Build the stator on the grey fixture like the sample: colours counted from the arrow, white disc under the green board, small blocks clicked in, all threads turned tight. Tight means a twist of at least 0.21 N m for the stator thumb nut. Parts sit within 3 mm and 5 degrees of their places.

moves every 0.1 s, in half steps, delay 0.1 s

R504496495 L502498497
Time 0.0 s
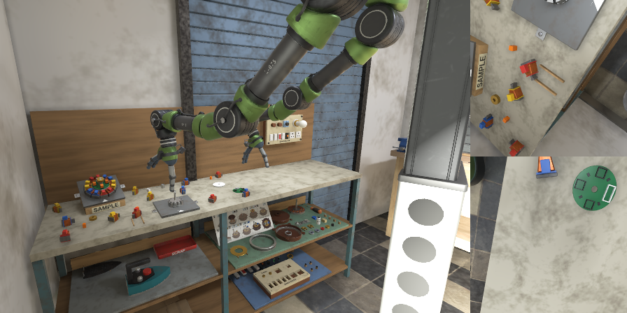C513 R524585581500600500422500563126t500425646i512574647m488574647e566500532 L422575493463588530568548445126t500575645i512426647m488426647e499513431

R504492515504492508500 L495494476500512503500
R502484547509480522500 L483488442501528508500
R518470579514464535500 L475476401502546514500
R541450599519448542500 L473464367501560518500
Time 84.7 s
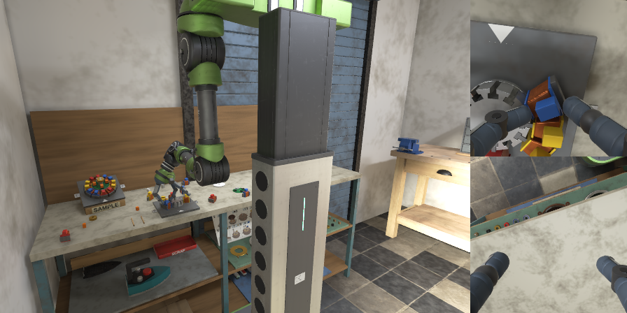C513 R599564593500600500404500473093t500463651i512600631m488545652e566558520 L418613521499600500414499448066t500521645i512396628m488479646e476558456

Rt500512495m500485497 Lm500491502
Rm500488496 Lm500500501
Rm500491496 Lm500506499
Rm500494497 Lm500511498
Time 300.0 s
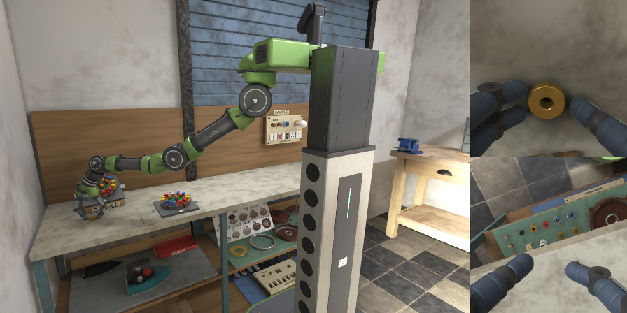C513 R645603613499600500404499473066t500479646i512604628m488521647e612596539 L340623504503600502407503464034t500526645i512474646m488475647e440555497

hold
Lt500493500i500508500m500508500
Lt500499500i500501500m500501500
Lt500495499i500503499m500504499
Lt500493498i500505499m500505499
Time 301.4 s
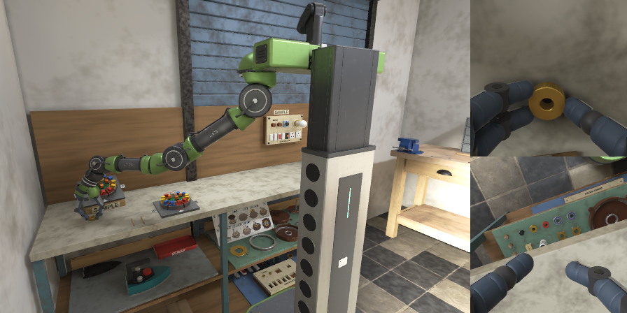C513 R645603613499600500404500473066t500479646i512604628m488521647e612596539 L340623504503600502407503464023t500520644i512480646m488481646e440555497

hold
hold
L504500499
hold
L504498499
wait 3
R502498499 L504494499
R502490499e500490500 L504488499e498486501
R502480499e500478500 L502476501e498474501
R502466501e500464500 L502462501e496458501
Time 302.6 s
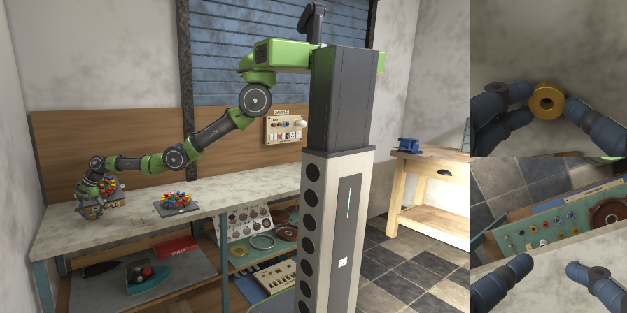C513 R645602613500600500404500473066t500479646i512604628m488521647e612595540 L341623504503600502407504464023t500520644i512479646m488481646e440556497

R504456499e500454500 L502450499e498448501
R504442499e501446504 L502438499e498444501
R504432499e502444509 L502428499e499442502
R502432501e502444509 L502428499e499442502
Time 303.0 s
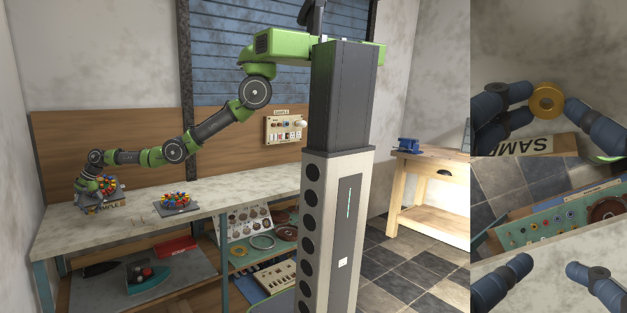C513 R645594613499600500404500473066t500479646i512604628m488521647e612589540 L340615504503600502407503464023t500520644i512479646m488481646e440548497

R502438501e500444506 L504434499e499442502
R502442501e501444502 L504438499e498442501
R502444499e500444500 L504440499e498440501
R502444499e500444500 L502440499e498440501
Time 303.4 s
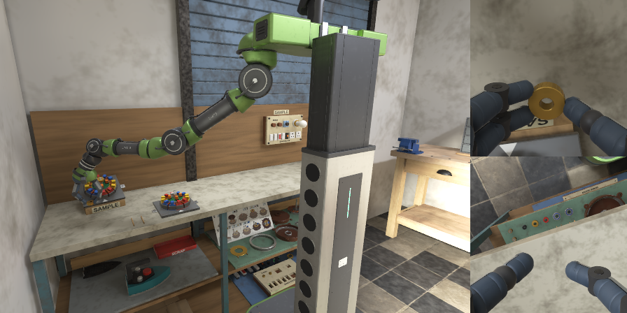C513 R645583613500600500404500473066t500479646i512604628m488521647e613579541 L340604504503600502407504464023t500520644i512479646m488481646e440539497

R502446499e500444500 L502442499e498440501
R502446499e500444500 L502442499e498440501
R502444499e500444500 L502440499e498440501
R502442499e499444502 L504440501e498440501
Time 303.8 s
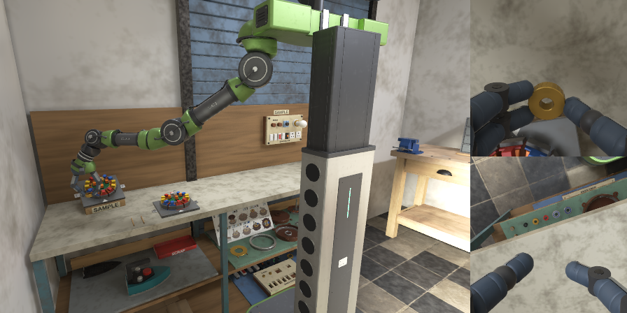C513 R645574613499600500404500473066t500479646i512604628m488521647e613570541 L340595504503600502407504464023t500520644i512479646m488481646e440530497

R504442499e499444502 L504440501e498440501
R504444499e499444502 L504440499e498440501
R504444499e499444502 L504440499e498440501
R502444499e499444502 L502438499e498440501
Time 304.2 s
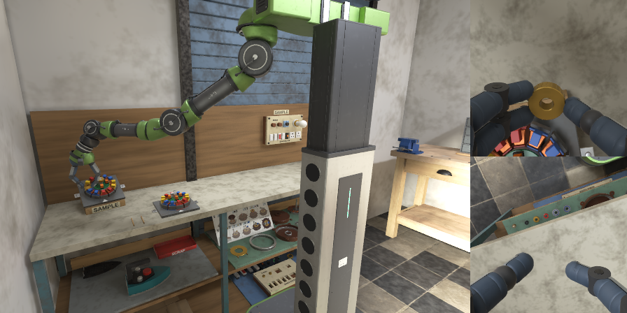C513 R645564613499600500404500473066t500479646i512604628m488521647e613560541 L340585504503600502407504464023t500520644i512479646m488481646e440521497

R502444499e499444502 L502440499e498442501
R502446499e499446502 L502442499i500505499m500502500e498442501
R502448501e500446500 L504444499e498442501
R504450501e499444498 L504446499e498440501
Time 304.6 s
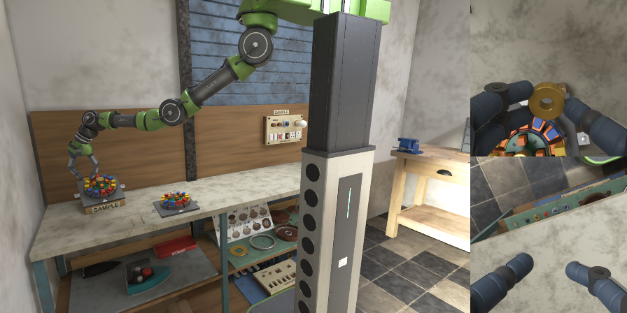C513 R645555613499600500404500473066t500479646i512604628m488521647e613551541 L340576504503600502407504464023t500520644i512479646m488481646e440511497

R504456499e498442493 L504452499e496436501
R504466499e498454493 L504462499e496448501
R502478499e499470496 L504474499e496464501
Re500488500 Le498484501
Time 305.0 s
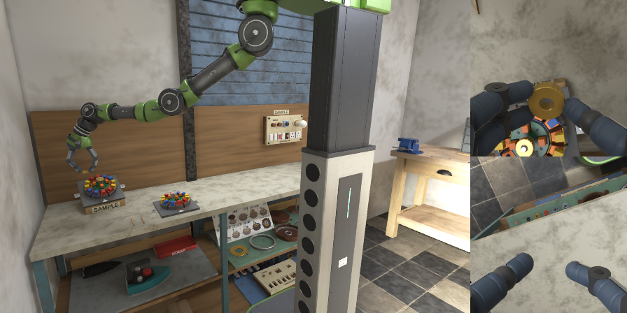C513 R645548613499600500404500473066t500479646i512604628m488521647e612542540 L340569504503600502407504464023t500520644i512479646m488481646e440502497

hold
hold
hold
B500496500
B500485500
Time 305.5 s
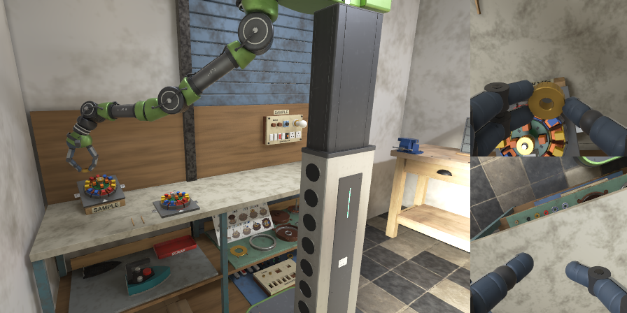C513 R645548613500600500404500473066t500479646i512604628m488521647e612541539 L340568504503600502407504464023t500520644i512479646m488481646e440500497

B500470500
B499456500
L517486507 B499447500
B499444499
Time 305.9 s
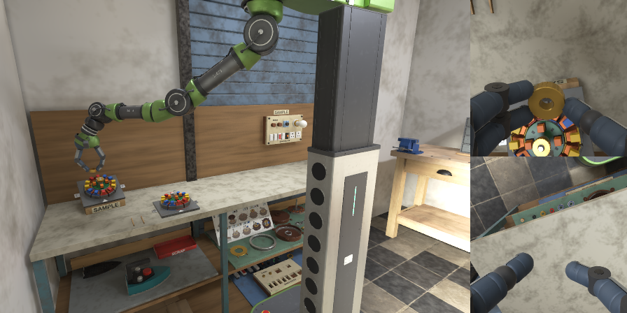C513 R654547618500600500404500473066t500479646i512604628m488521647e623541545 L349569508504600502407504464023t500520644i512479646m488481646e451502503

B500447499
B500456500
B500469500
B499484500
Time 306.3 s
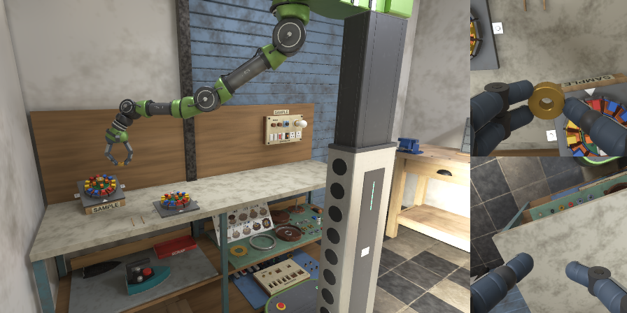C513 R678548631499600500404499474066t500479646i512604628m488521647e643540556 L372567522502600501407503464023t500520644i512479646m488481646e470500514

hold
hold
hold
hold
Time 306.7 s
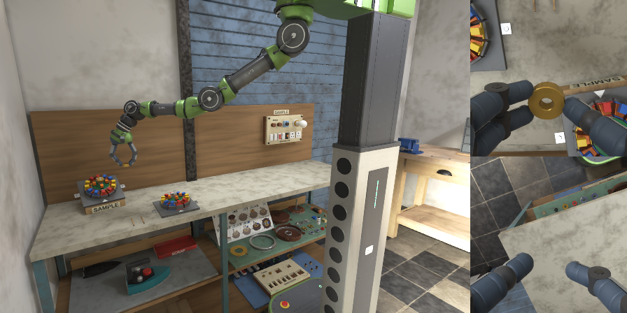C513 R679547631500600500404500474066t500479646i512604628m488521647e646540557 L374568522503600502407503464023t500520644i512479646m488481646e474500515

hold
hold
hold
hold
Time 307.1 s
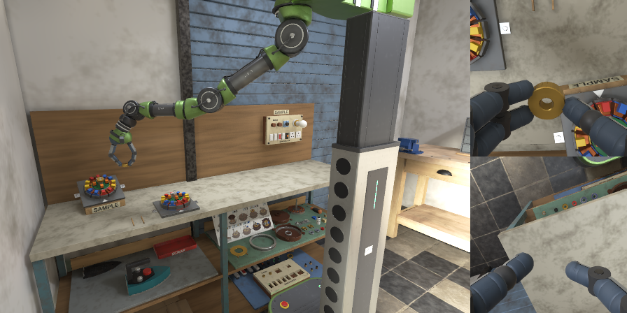C513 R679548632499600500404499474066t500479646i512604628m488521647e646541558 L374568523503600502407503464023t500520644i512479646m488481646e474501516

Li500506498m500504499
hold
hold
hold
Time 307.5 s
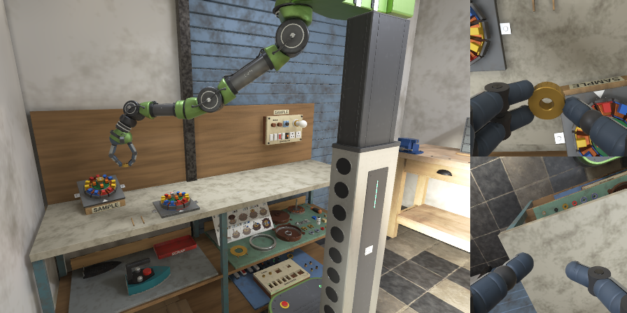C513 R679547631500600500404500474066t500479646i512604628m488521647e646541558 L374568522503600502407504464022t500520644i512480646m488481646e474500516

L506498502502496501500
L508510510515478504500
L509526519531458507500
L511540528549434509500
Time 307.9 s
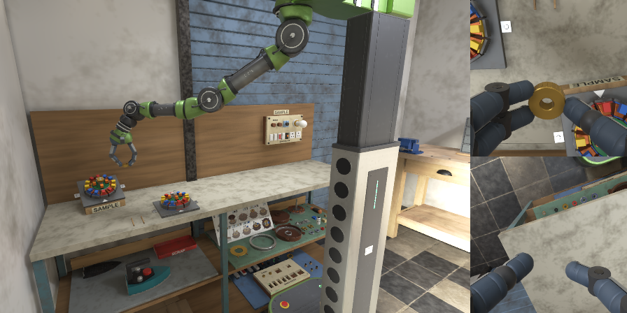C513 R679548632499600500404499474066t500479646i512604628m488521647e646540558 L374569523502600504408504461022t500520645i512480646m488481646e474501515

L511548534559416512500
L511550534565406512500
L511550534568400510500
L509548529568398510500
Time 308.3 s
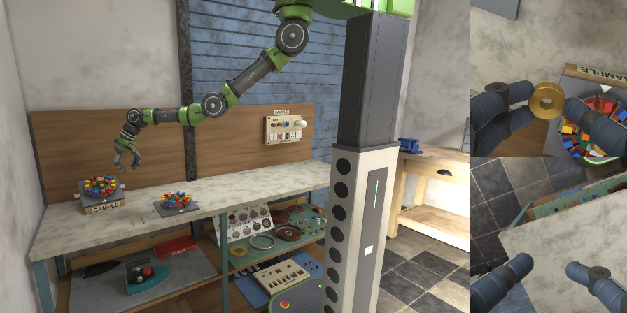C513 R679547631500600500404500474066t500479646i512604628m488521647e646541558 L375576529489594532431516430022t500520645i512480646m488481646e479507513

L508544525566398508500
L503536518566396508500
L499526512566396510500
L494512507566396510500
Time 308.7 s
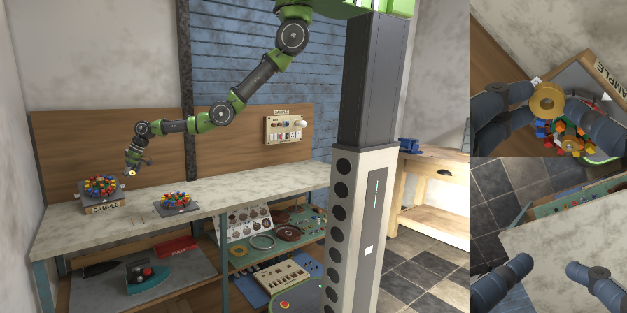C513 R679548632499600500404500474066t500479646i512604628m488521647e646541558 L375584534460577550476544414022t500520645i512480646m488481646e486515512

L489498503565398512500
L491490495565398512500
L497488489568398510500
L507492483569398506500
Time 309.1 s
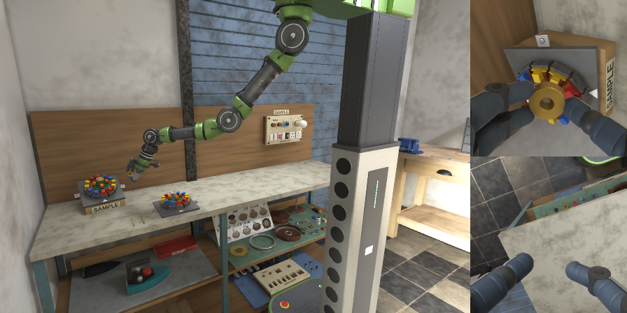C513 R679548632500600500404500474066t500479646i512604628m488521647e646540558 L373585535428555541519573435022t500520645i512480646m488482646e493521512

L516496480569398505500
L528504474568398502500
L539512471567398498500
L550520470568398496500
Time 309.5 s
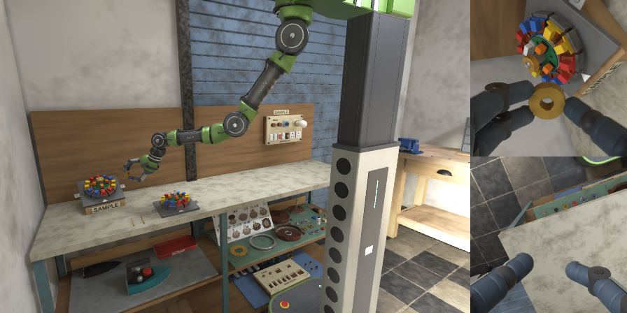C513 R679548632500600500404500474066t500479646i512604628m488521647e646541558 L374584532410542512540590486022t500520645i512480646m488482646e500526513

L560524471568398494500
R502500499 L570534472567398491500
L578536474567398489500
L581534479568398488500
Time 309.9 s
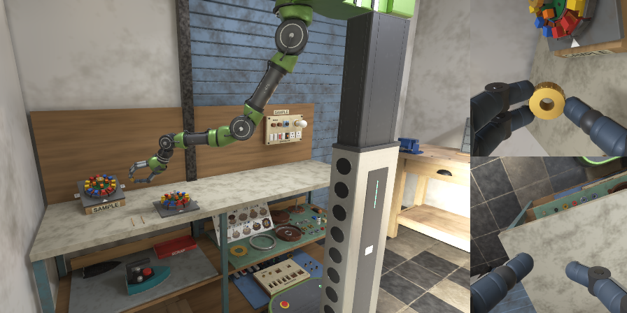C513 R679548632499600500404500474066t500479646i512604628m488521647e646541558 L382588526415547477535583543022t500520645i512480646m488482646e507529514

L581530483568398488500
L573516491568398488500
L569506498570398488500
L562492507572400489500
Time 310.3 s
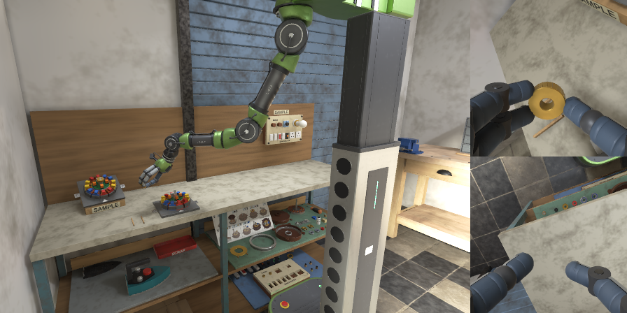C513 R679548632499600500404500474066t500479646i512604628m488521647e646541558 L396594522440566455502557582022t500520645i512480646m488482646e512532514

L562486515572402487500
L562482523573404483500
L566482533575404477500
L571492542572406472500
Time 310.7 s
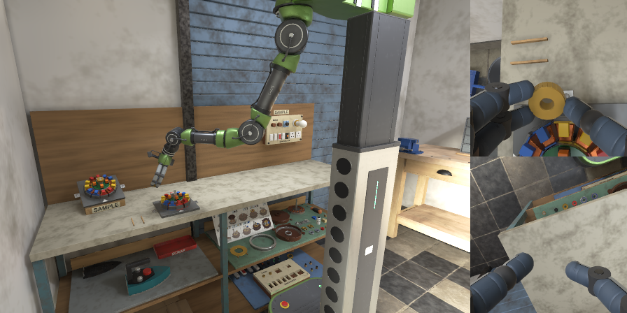C513 R679548632499600500404500474066t500479646i512604628m488521647e646541558 L406593525470587462456523587022t500520645i512480646m488482646e515533512

L576506548568410471500
L571528542553426475500
L564544530536444483500
L545540517520466489500
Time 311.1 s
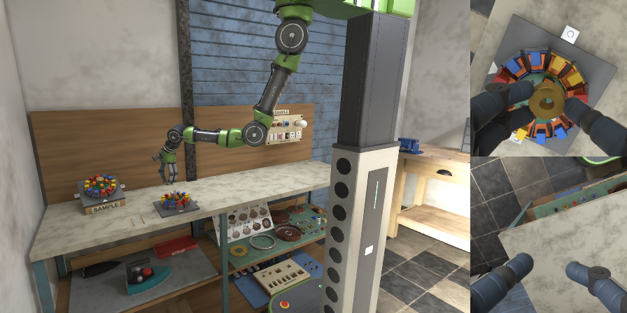C513 R679548632499600500404500474066t500479646i512604628m488521647e646541558 L418594532497599490420504559022t500520645i512480646m488482646e519535511

hold
L510508503502494499500
hold
hold
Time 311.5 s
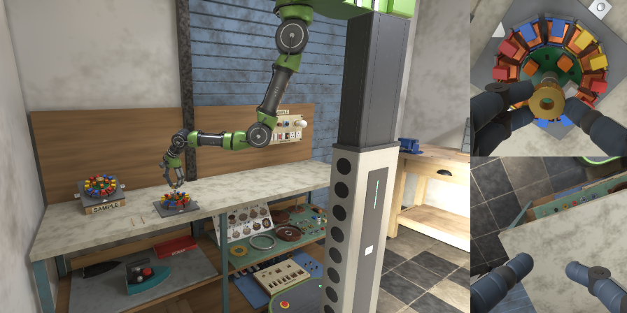C513 R679548632499600500404499474066t500479646i512604628m488521647e646540558 L424599535503600499412503547022t500520645i512480646m488482646e523536510

hold
hold
hold
L501498496
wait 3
L502504501
L501508502501500498500
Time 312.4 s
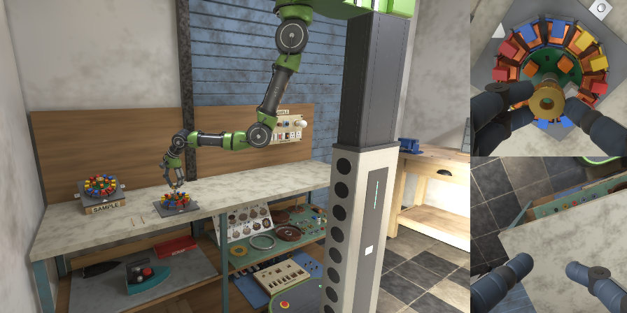C513 R679548632499600500404499474066t500479646i512604628m488521647e646541558 L424599535503600498412503547022t500520645i512480646m488482646e523536510

L501510502
L500510500
L502510501
L502512499
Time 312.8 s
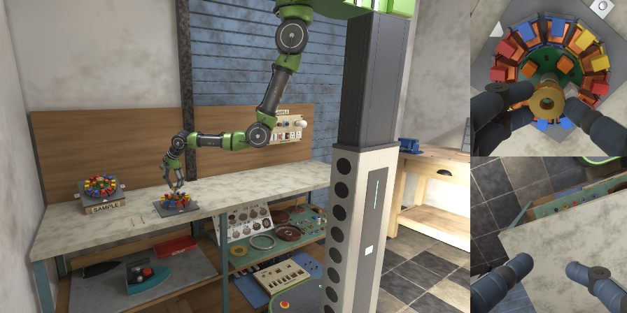C513 R679548632499600500404499474066t500479646i512604628m488521647e646541558 L424601535504600498412504547022t500520645i512480646m488482646e522536511

L502514499
L502518499
hold
hold
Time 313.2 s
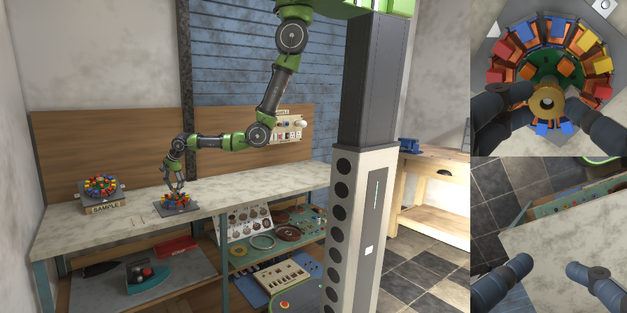C513 R679548632499600500404499474066t500479646i512604628m488521647e646541558 L424604535504600498412504547022t500520645i512480646m488482646e521536511

hold
L502500499
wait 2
L501500498500506500500t500494498i500506498m500504498
L499500498498514499500t500493498i500507498
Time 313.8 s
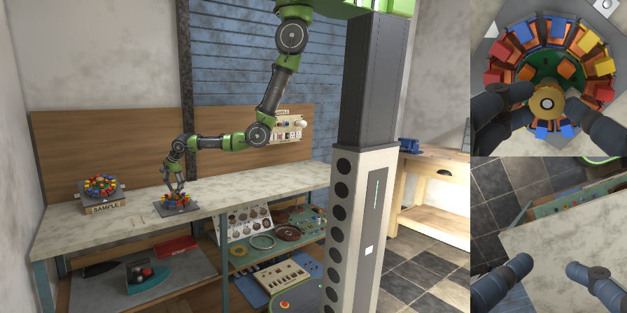C513 R679548632499600500404499474066t500479646i512604628m488521647e646540558 L424605535504600498412504547022t500520645i512480646m488482646e521536511

L496500499498532499500
L498498501500556500500m500504499
L499498502500590500500t500494499m500505499
L499498504500620500500
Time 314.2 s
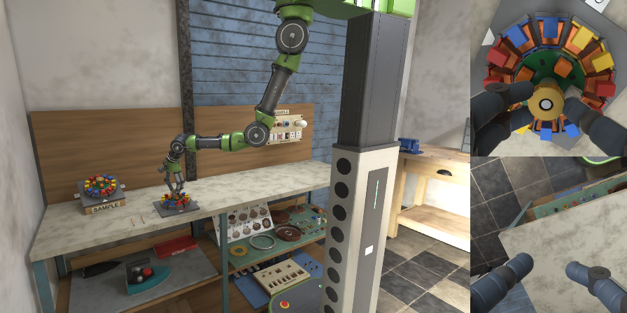C513 R679548632499600500404499474066t500479646i512604628m488521647e646540558 L424605535504600497420505560022t500519644i512480646m488481646e520535511

L501498502500640500500
L504498501502650501500
L504498501504652501500
L506498500504654499500
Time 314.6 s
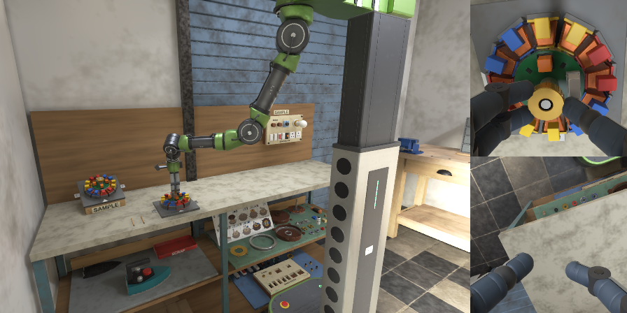C513 R679548632499600500404499474066t500479646i512604628m488521647e646540558 L424605535501600494479506598022t500519645i512480646m488481646e511532510

L506498500502654499500
L504498499501654498500
L505498497501654496500
L505498497499652496500
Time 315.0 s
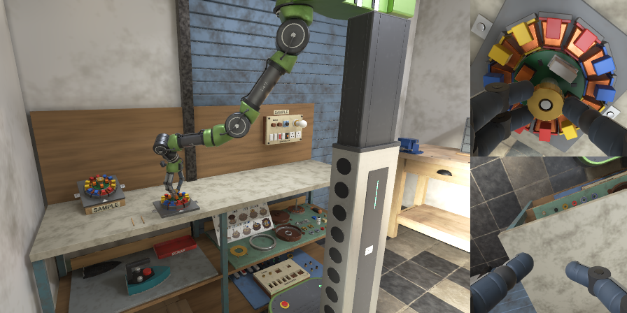C513 R679548632499600500404499474066t500479646i512604628m488521647e646540558 L425605535496600496561506579021t500519645i512480646m488481646e499525512

L505498497499652496500
L503498497499654498500
L504498495499654498500
L504498495499654498500
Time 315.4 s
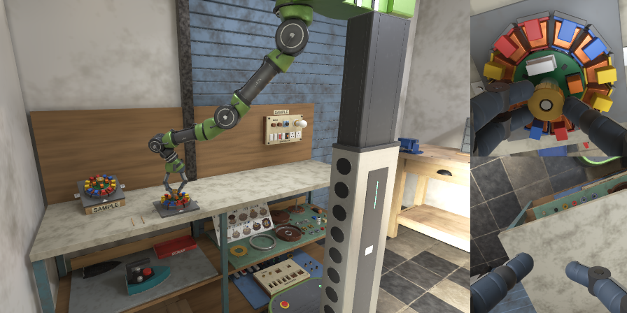C513 R679548632499600500404500474066t500479646i512604628m488521647e646540558 L425605534494600500600506506021t500519645i512480646m488481646e489517517

L504498495499654498500
L502498494496654499500
L502498494496654499500
L501498496496654501500
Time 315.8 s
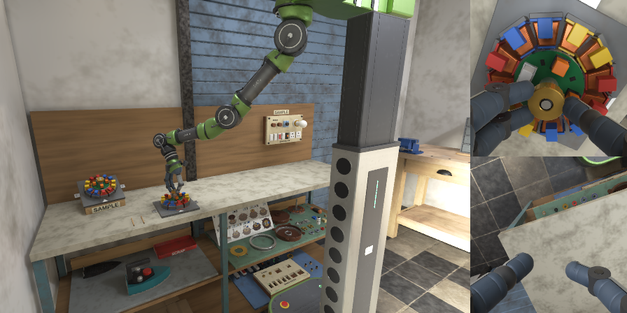C513 R679548632500600500404500474066t500479646i512604628m488521647e646541558 L424605534496600505569506428021t500519645i512480646m488481646e492519521

L501498496498654501500
L499498496498654501500
L497498497498654501500
L496498499497654503500
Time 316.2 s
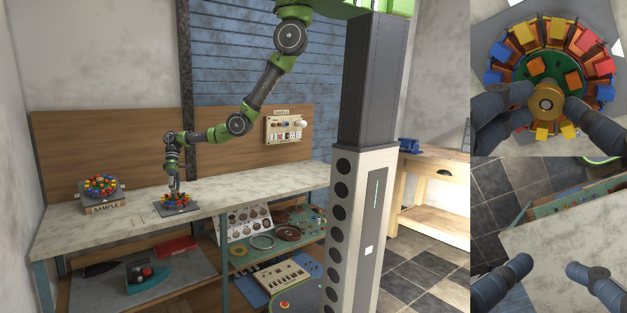C513 R679548632500600500404500474066t500479646i512604628m488521647e646541558 L424605534501600506491506401021t500519645i512480646m488481646e504527521

L496498499497654503500
L494498498499652504500
L498500499499648504500
L502500501501640504500
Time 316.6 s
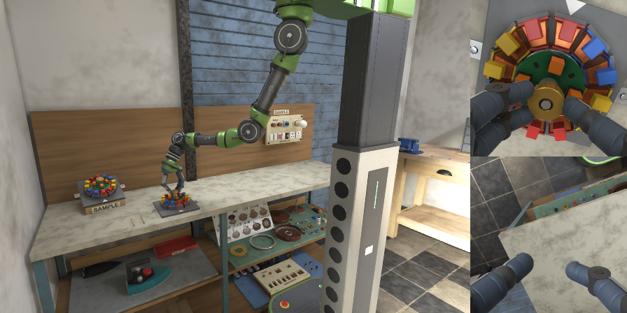C513 R679548632499600500404499474066t500479646i512604628m488521647e646541558 L423605534506600503418506443021t500519645i512480646m488481646e516533516

L502500501500606506500
L502500499501562504500
L501500498501528504500
hold
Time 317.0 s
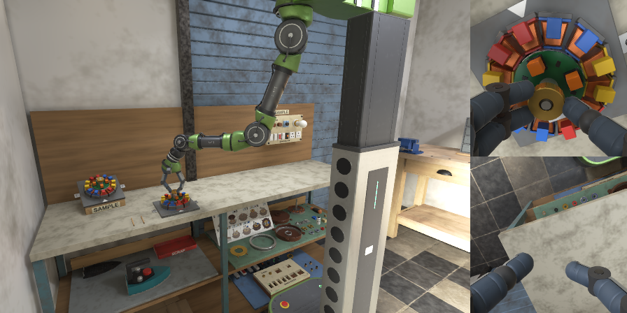C513 R679548632499600500404499474066t500479646i512604628m488521647e646540558 L424605535505600500400505503021t500519645i512480646m488481646e521536513

hold
L501500496
L501500496500500500500
L501500496500498500500t500496499i500504499m500503499
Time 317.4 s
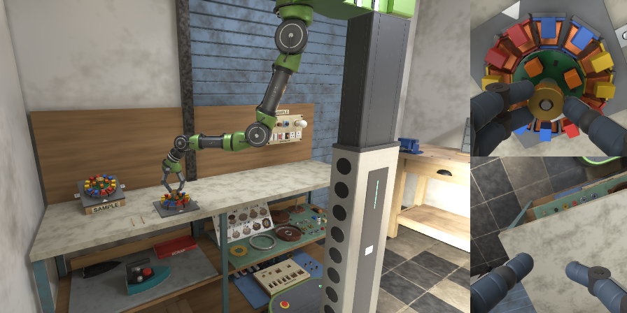C513 R679548632499600500404499474066t500479646i512604628m488521647e646541558 L424605535504600500400504507021t500519645i512480646m488481646e522536512

L501500496500494500500t500499500i500501500m500501500
L501500496500482500500t500501500i500499500m500499500
L499500496500462500500t500503500i500498500m500498500
L497498495500438500500t500504500i500496500m500496500
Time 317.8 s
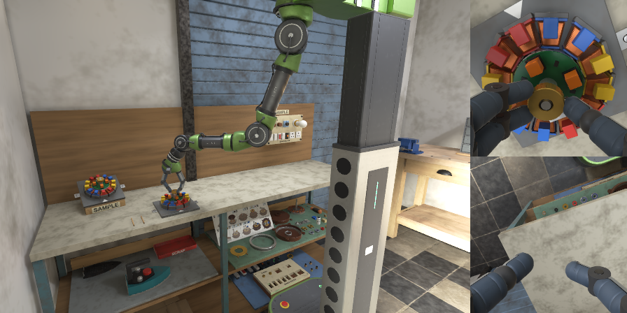C513 R679548632499600500404499474066t500479646i512604628m488521647e646540558 L424605535504600500400504501024t500520645i512479646m488480646e522536512

L497490495500404500500
L497484495500376500500i500498500
L500484494500358500500t500502500m500499500
L504490495498350501500m500499500
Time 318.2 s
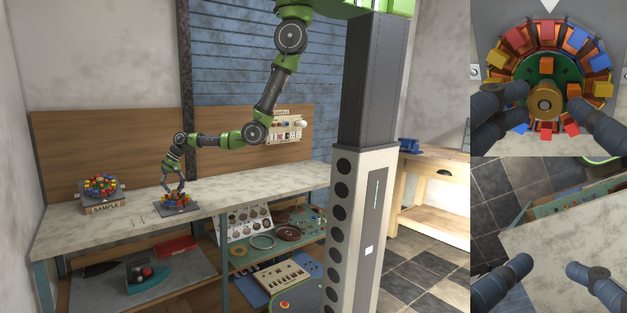C513 R679548632499600500404499474066t500479646i512604628m488521647e646541558 L423604534505600503414506449030t500524645i512476646m488477646e518534515

L505494495498348501500m500499500
L505496495498348501500t500501500i500499500
L507496498498348499500
L507496498498350499500
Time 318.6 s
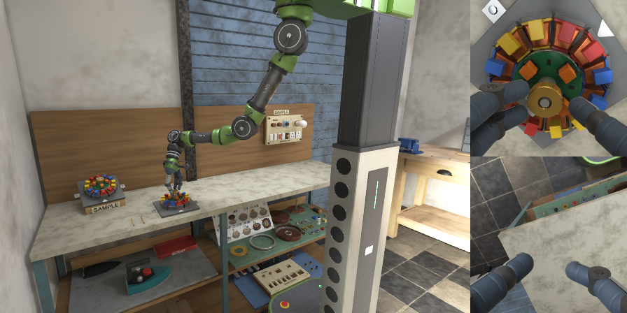C513 R679548632499600500404499474066t500479646i512604628m488521647e646541558 L424604533501600505482505402032t500525645i512476646m488476647e508529519

L506496500498350499500
L506496500499350498500
L506496502501348498500
L506496502501348498500
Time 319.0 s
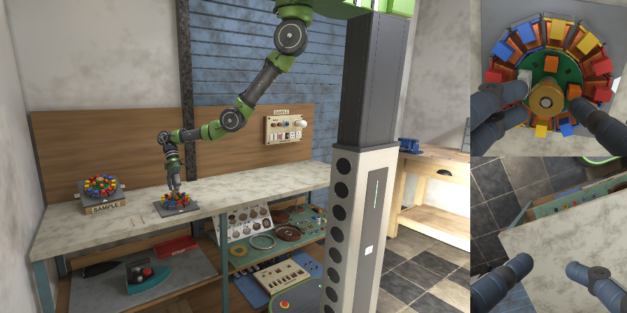C513 R679548632499600500404499474066t500479646i512604628m488521647e646541558 L425604534496600504562505422033t500526645i512475646m488476647e496521522

L506496502501348498500
L506496502501348498500
L504496501501348498500
L503498503501348498500
